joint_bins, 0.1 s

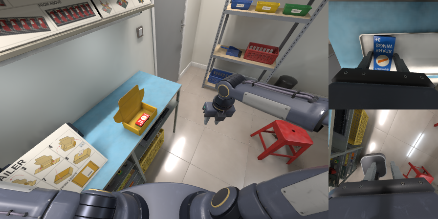R joints 45 15 63 110 -37 69 31, 400 -219 263, 9 0 -100, 0 -100 0, 40. L joints 83 44 14 66 -19 52 -10, 195 729 20, 0 0 -100, 83 -56 0, 60. Torso joints 586. Base. Head 0 49. Camera 50 2 748, 66 0 -75, 0 -100 0

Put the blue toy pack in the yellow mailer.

128 128 128 128 128 128 128 92 128 128 128 128 128 128 129 129 128 128 128 128 128 128
